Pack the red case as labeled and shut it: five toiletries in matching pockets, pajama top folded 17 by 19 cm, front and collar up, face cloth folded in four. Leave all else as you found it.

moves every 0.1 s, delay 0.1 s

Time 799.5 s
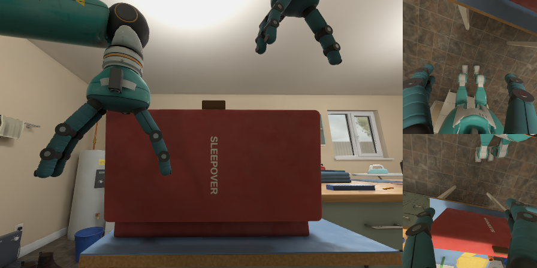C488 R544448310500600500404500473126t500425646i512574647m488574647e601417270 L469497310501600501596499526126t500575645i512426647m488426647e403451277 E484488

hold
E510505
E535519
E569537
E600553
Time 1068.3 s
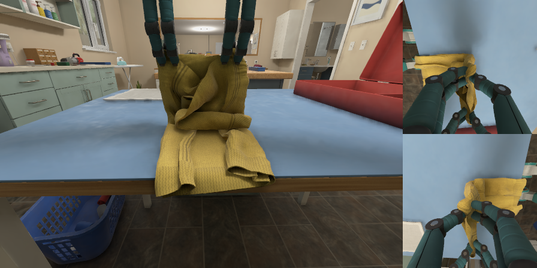C524 R514494334495600508500508400002t500490646i512510646m488508647e585439299 L487495334505599509500491600000t500506646i512490646m488490647e415445300 E500524

R501500517 L500500517 B483500500
R500500517 L500500517 B483500500
R500500517 L500500517 B483500501
R501500517 L500500517 B483500501
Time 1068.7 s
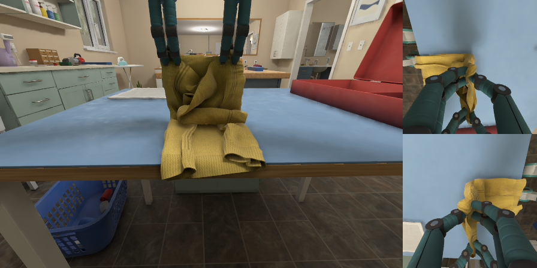C524 R514494340495600508500508400002t500490646i512510646m488508647e583440301 L487495340505599509500491600000t500506646i512490646m488490647e417446302 E500524

R500500516 L500500516 B483500500
R500500517 L499500516 B483500500
R500500517 L499500517 B483500500
R500500516 L500500517 B484500500
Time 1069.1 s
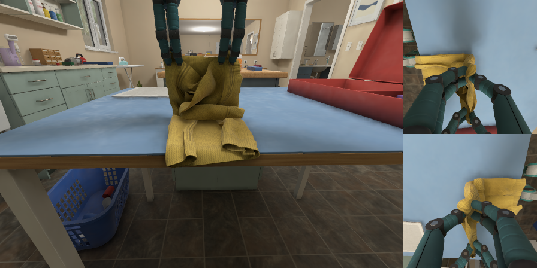C524 R514494348495600508500508400002t500490646i512510646m488508647e580441302 L487495347506599509500491600000t500506646i512490646m488490647e420447303 E500524

R501500516 L500500516 B484500500
R501500516 L500500515 B485500500
R500500515 L499500514 B485500500
R500500514 L500500514 B486500501
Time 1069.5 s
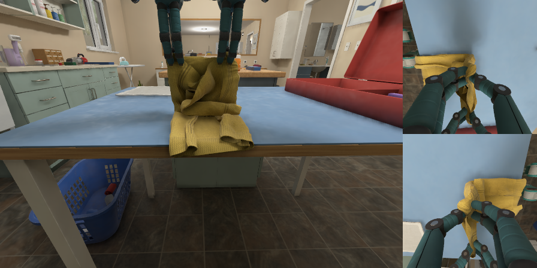C524 R514494355495600508500508400002t500490646i512510646m488508647e575442303 L487495355506599509500491600000t500506646i512490646m488490647e426447304 E500524

R501500513 L500500514 B486500501
R501500513 L500500513 B487500500
R500500512 L500500511 B488500500
R500500511 L499500511 B489500500
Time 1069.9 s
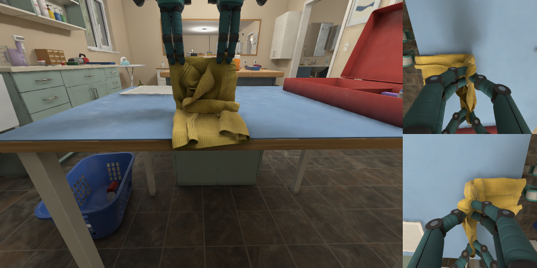C524 R514494361495600508500508400002t500490646i512510646m488508647e570443304 L487495361506599509500491600000t500506646i512490646m488490647e430448305 E500524

R500500510 L499501511 B490500500
R500500509 L500500509 B491500500
R500500509 L500500508 B492500500
R500500508 L500500507 B493500500
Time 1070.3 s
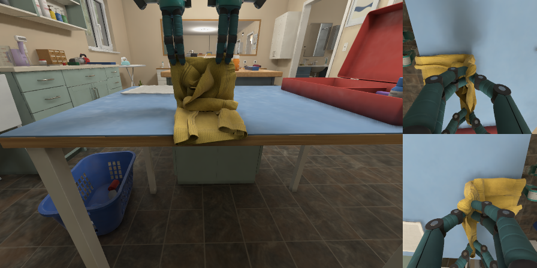C524 R514494365495600508500508400002t500490646i512510646m488508647e567444305 L487494365506599509500491600000t500506646i512490646m488490647e433448306 E500524

R501500506 L500500506 B494500500
R500500505 L500500505 B495500500
R500500504 L500500504 B496500500
L500500503 B497500500
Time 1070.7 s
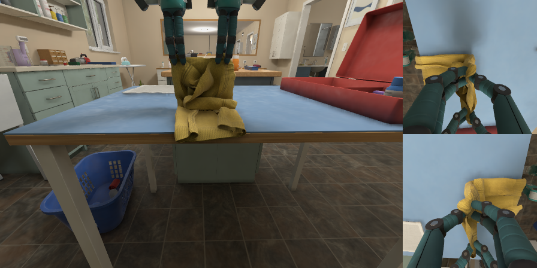C524 R514494368495600508500508400002t500490646i512510646m488508647e564445306 L487495368506599509500491600000t500506646i512490646m488490647e436448306 E500524

R501500502 L500500502
hold
R500500501
hold
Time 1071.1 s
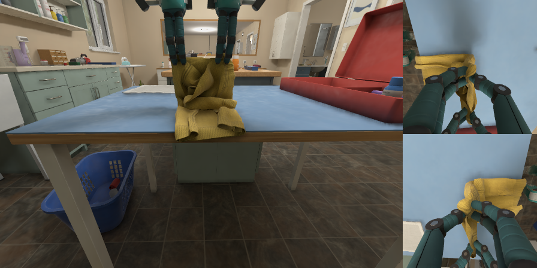C524 R514494369495600508500508400002t500490646i512510646m488508647e564445306 L487495368506599509500491600000t500506646i512490646m488490647e436448307 E500524

hold
hold
L500500500
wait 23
R500501499 L500501499
R500502497 L500502497
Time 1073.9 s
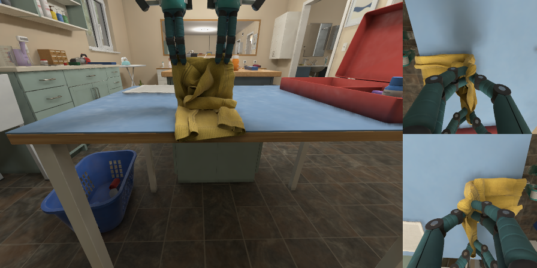C524 R514494368495600508500508400002t500490646i512510646m488508647e564445306 L487495368506599509500491600000t500506646i512490646m488490647e436448307 E500524

R501504494501500500500 L500504494501500500500
R501506491502500500500 L501506491502500500500
R502509488503500500500 L501509488503500500500
R502511485503500500500 L501510485503500500500
